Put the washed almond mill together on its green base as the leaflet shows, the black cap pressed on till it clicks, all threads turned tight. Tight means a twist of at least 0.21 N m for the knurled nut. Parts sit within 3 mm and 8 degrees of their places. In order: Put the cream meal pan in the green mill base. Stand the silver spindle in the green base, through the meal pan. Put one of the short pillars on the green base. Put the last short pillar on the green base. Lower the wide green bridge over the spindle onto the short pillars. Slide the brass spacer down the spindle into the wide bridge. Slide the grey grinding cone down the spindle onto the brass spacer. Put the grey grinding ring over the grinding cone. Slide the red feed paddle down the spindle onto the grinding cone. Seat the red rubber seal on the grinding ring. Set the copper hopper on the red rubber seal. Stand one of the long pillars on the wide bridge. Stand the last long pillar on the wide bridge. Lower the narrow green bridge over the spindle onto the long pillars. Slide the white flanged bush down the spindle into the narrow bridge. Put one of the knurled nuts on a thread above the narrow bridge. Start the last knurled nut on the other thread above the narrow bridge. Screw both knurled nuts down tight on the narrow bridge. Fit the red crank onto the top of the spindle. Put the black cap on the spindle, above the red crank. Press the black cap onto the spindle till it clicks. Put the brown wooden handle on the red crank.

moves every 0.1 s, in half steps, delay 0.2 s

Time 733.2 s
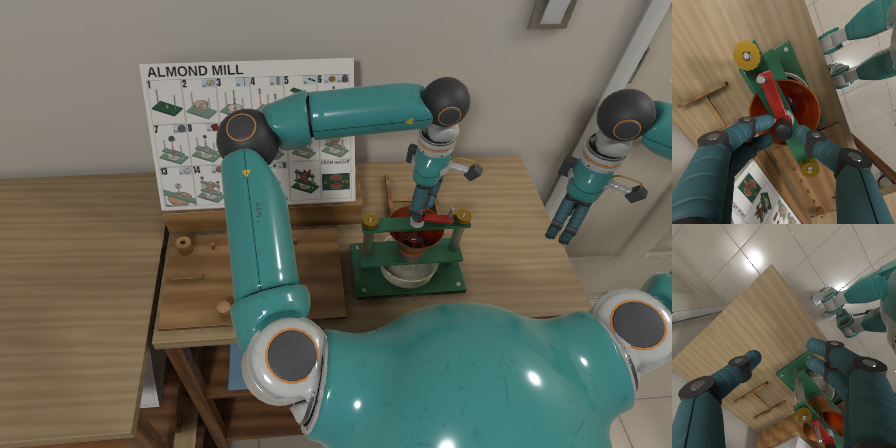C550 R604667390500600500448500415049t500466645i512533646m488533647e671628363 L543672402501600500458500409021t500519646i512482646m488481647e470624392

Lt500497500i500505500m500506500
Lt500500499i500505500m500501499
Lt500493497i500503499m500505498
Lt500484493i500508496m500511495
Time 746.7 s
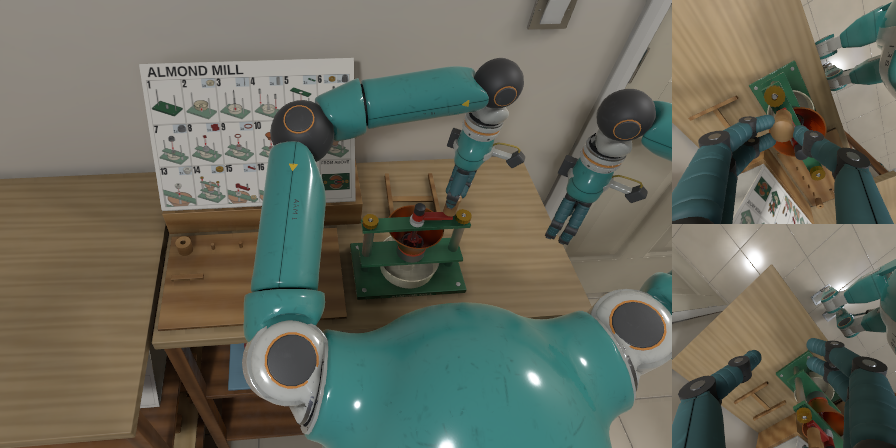C550 R604667390500600500448500415049t500466645i512533646m488533647e671628363 L558668404493600496458493409018t500518645i512482646m488484647e490621392

hold
hold
Lt500494498i500505498m500505499
Lt500501500i500501500m500501500
Lt500502500i500498500m500499500
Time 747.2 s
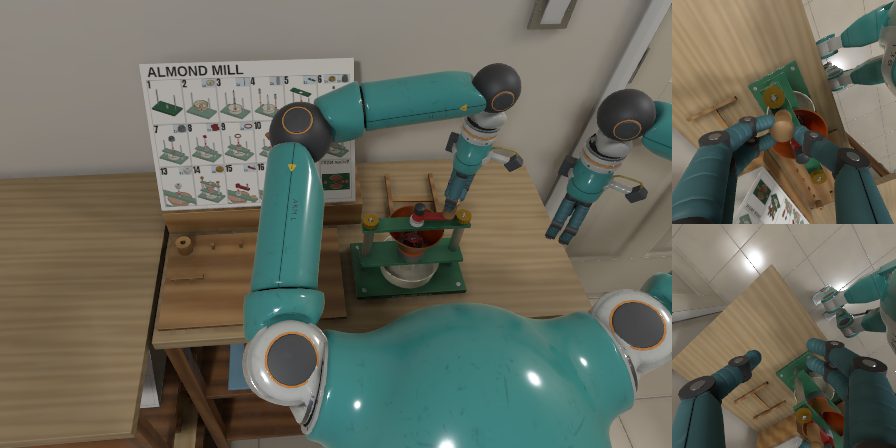C550 R604667390500600500448500415049t500466645i512533646m488533647e671628363 L558669404493600496458493409018t500518645i512482646m488484647e490621392

Lt500502500i500497500m500497500
Lt500503500i500496500m500496500
Lt500507500i500492500m500490500
Lt500514500i500487500m500485500
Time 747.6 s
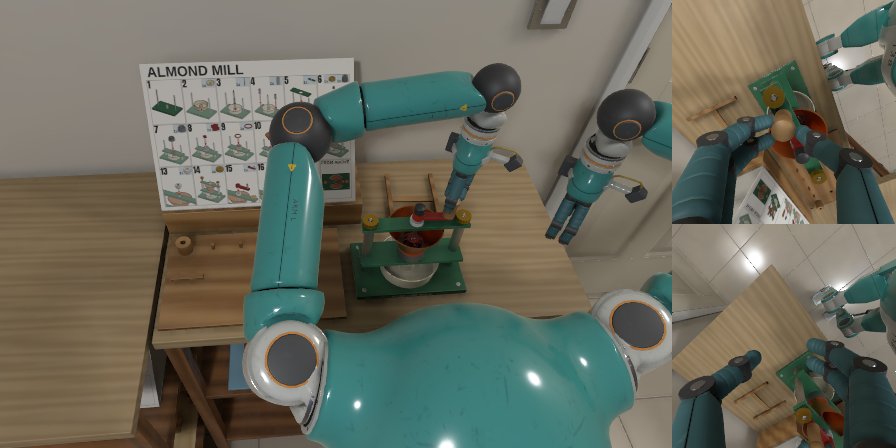C550 R604667390500600500448500415049t500466645i512533646m488533647e671628363 L558669404493600496458493409023t500521646i512480646m488482647e490621392

Lt500511500i500490500
hold
hold
Li500499500
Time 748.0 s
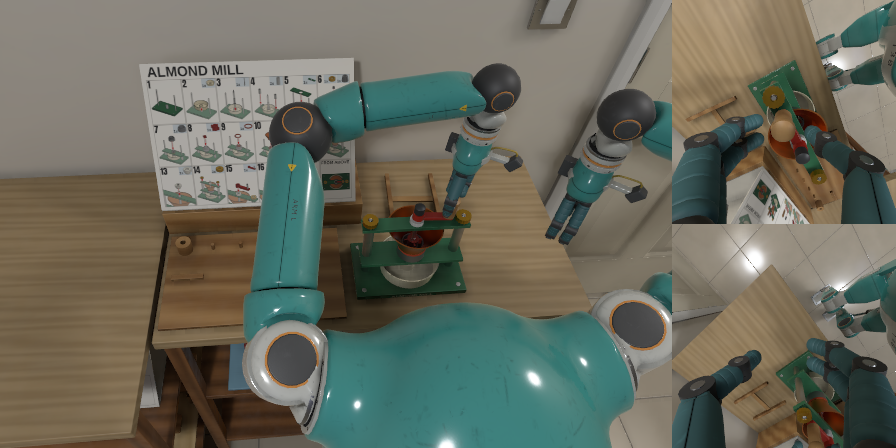C550 R604667390500600500448500415049t500466645i512533646m488533647e671628363 L558669404493600496458493409047t500533646i512468647m488469647e490621392

hold
L500494500
L500482500
L492468497
L476458492e479470487
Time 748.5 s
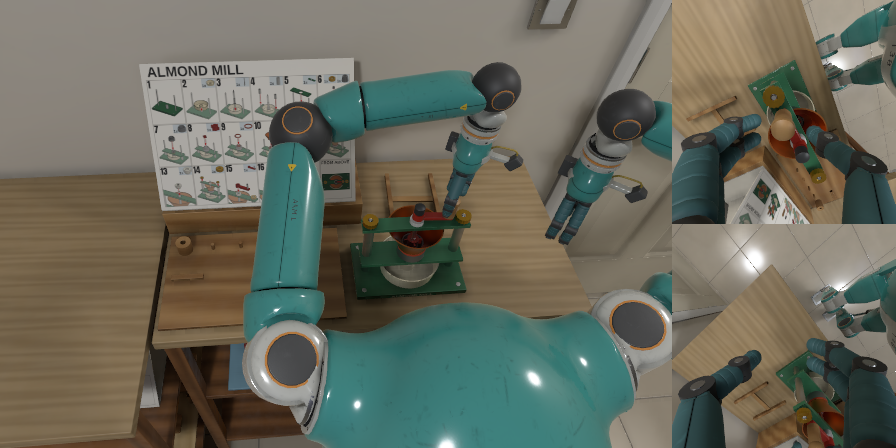C550 R604667390500600500448500415049t500466645i512533646m488533647e671628363 L558668404493600496458493409050t500534646i512467647m488467647e490621392

L452456484e453454476
L427460475501500499500e424460475
L409470470e404478477
L402480469500500497500e400492476
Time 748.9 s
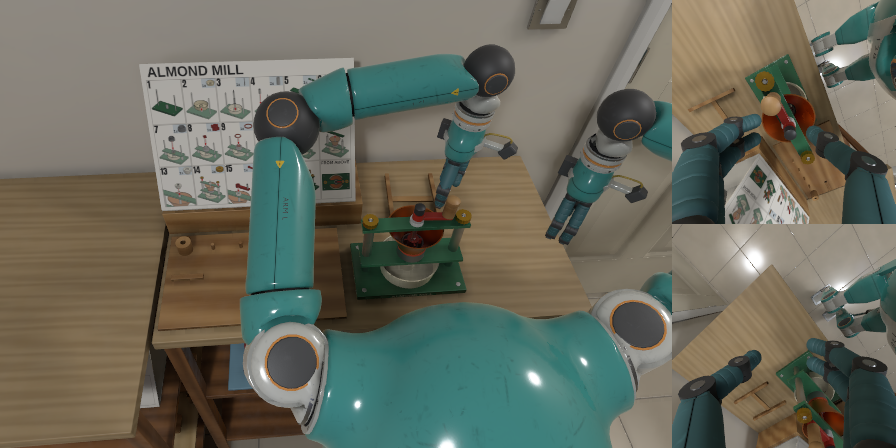C550 R604667390500600500448500415049t500466645i512533646m488533647e671628363 L551660402493600496458494409050t500534646i512467647m488467647e485615389

L401488467500500497500e395500470
L402490466500500497500
L403494467500500497500
L401500467500500497500
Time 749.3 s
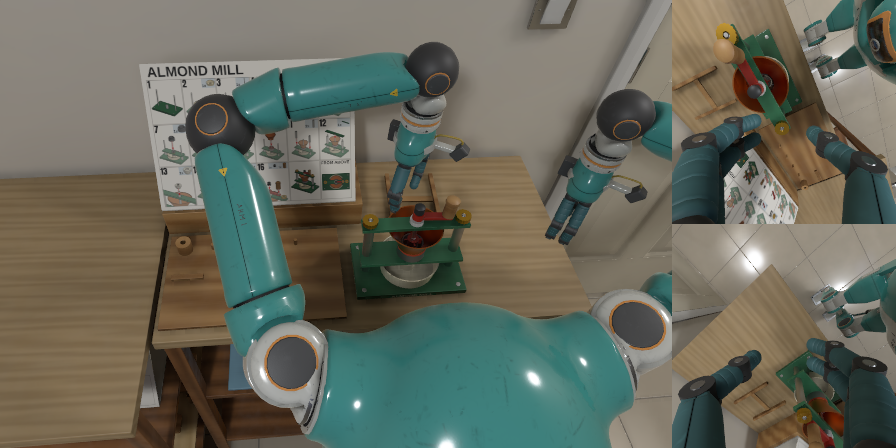C550 R604667390500600500448500415049t500466645i512533646m488533647e671628363 L530655395496600498458496409050t500534646i512467647m488467647e463612383

L398506467500500497500e400516440
L399510466500500497500
L403516467501500499500
L406522470501500499500
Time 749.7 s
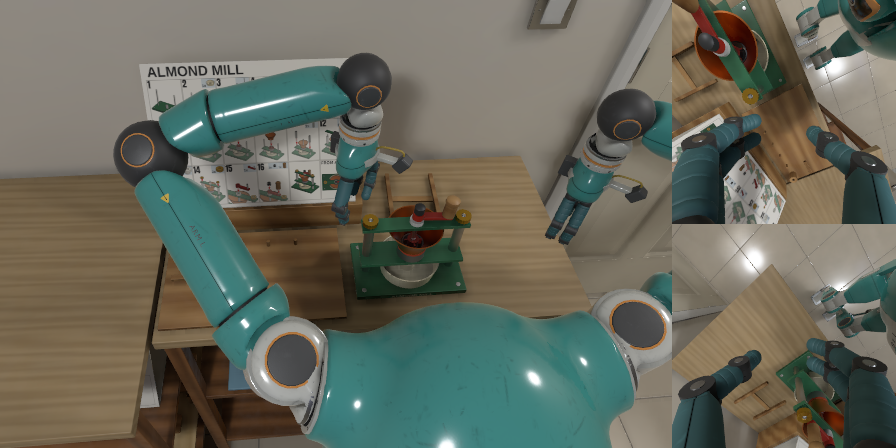C550 R604667390500600500448500415049t500466645i512533646m488533647e671628363 L508656387499600499458498409050t500534646i512467647m488467647e441615373

L417530473
L436538478499500499500
L459538486
L482534495e482508473
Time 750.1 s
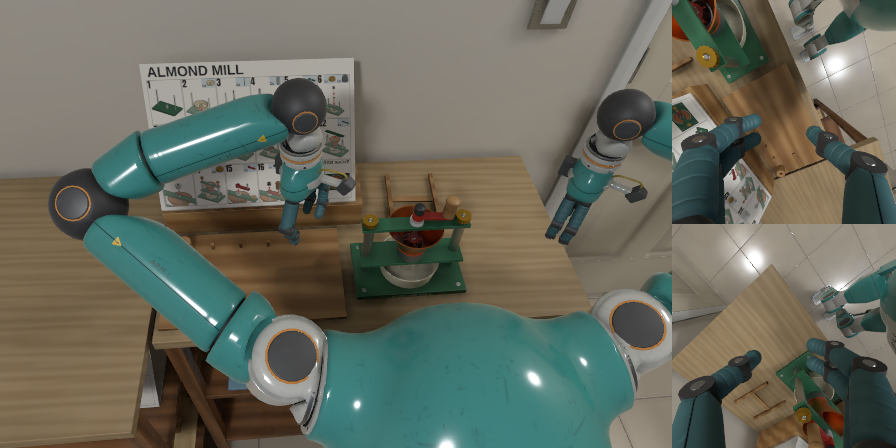C550 R604667390500600500448500415049t500466645i512533646m488533647e671628363 L489661381500600500458500409050t500534646i512467647m488467647e423622357

L496524498e495500489
Le497500497
hold
hold
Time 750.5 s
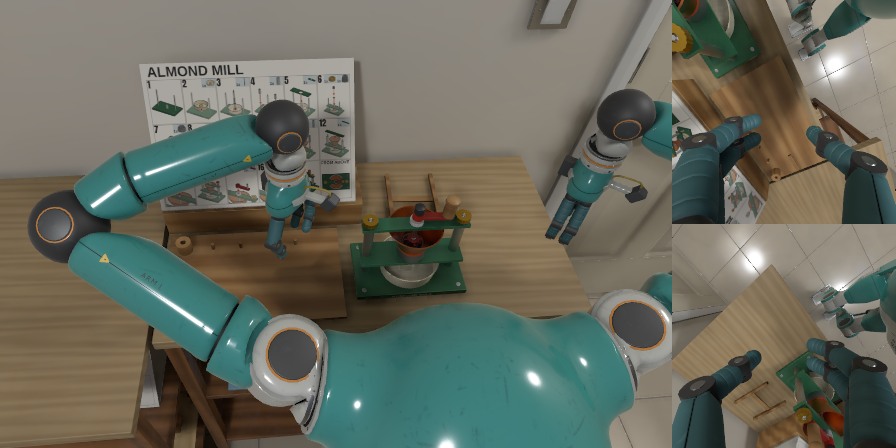C550 R604667390500600500448500415049t500466645i512533646m488533647e671628363 L485668379501600499458500409050t500534646i512467647m488467647e418625350

hold
hold
hold
hold
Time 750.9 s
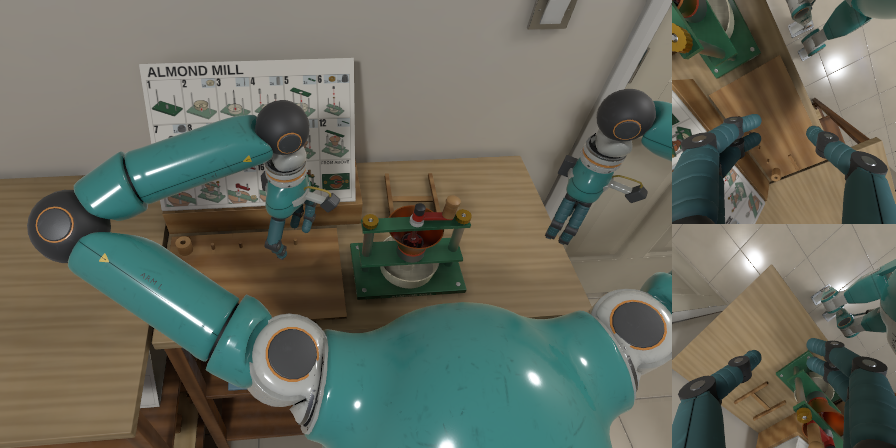C550 R604667390500600500448500415049t500466645i512533646m488533647e671628363 L485668379501600499458500409050t500534646i512467647m488467647e418625350

hold
hold
hold
hold
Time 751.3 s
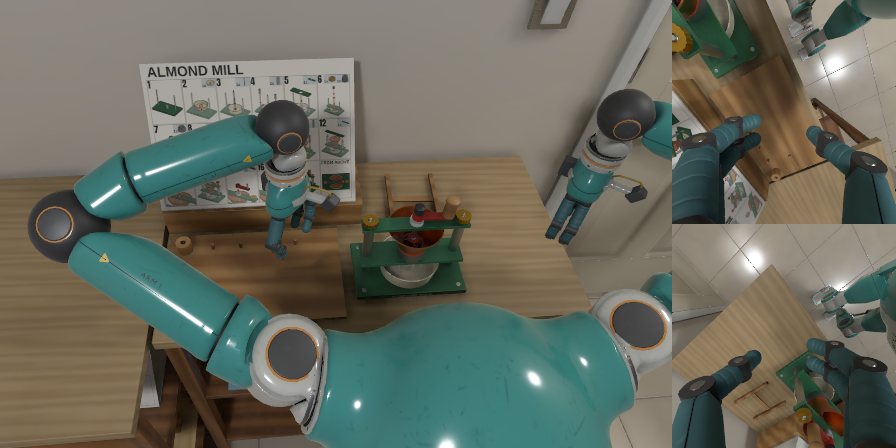C550 R604667390500600500448500415049t500466645i512533646m488533647e671628363 L485668379501600499458500409050t500534646i512467647m488467647e418625350

done
